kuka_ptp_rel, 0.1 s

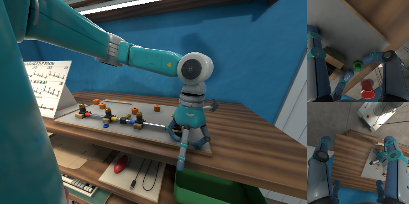R joints 123 34 -79 78 123 -98 -18, 418 -21 360, 0 0 -100, 0 100 0, 126, tips 0 -73 123, 72 0 123, 0 72 123, -72 0 123. L joints 70 53 -78 117 -103 80 12, 383 187 16, 0 1 -100, 39 -92 -1, 29, tips 0 21 111, 92 0 112, 0 -21 111, -93 0 112. Torso joints 420. Base. Head 47 19. Camera 141 68 235, 64 69 -33, 73 -68 0

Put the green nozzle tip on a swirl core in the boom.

L: PTP_REL {A1 -0.05, A2 -0.07, A3 -0.04, A4 -0.21, A5 -0.06, A6 -0.07, A7 -0.14}
L: GRIP(23.8)
L: SET_thumb({thumb_x 0.0, thumb_y -4.2, thumb_z 1.1})
L: SET_middle({middle_x 0.0, middle_y 5.1, middle_z 0.1})
L: SET_ring({ring_x -1.4, ring_y 0.0, ring_z -1.5})
